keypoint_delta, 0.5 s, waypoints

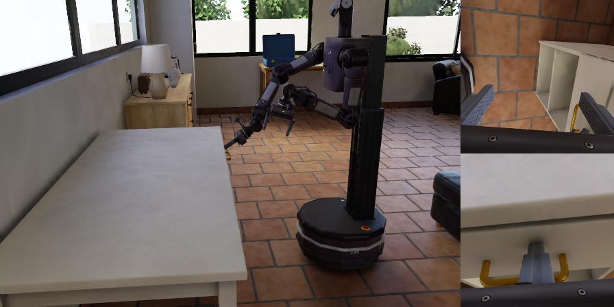R -37 661 2138, -82 57 -6, -7 1 100, 0. L 217 514 1917, -30 96 -2, -95 -30 -6, 110. Base. Camera 771, -1 31 95, 100 2 0

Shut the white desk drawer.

R483499500499497500499497500 L500500500 B500500500
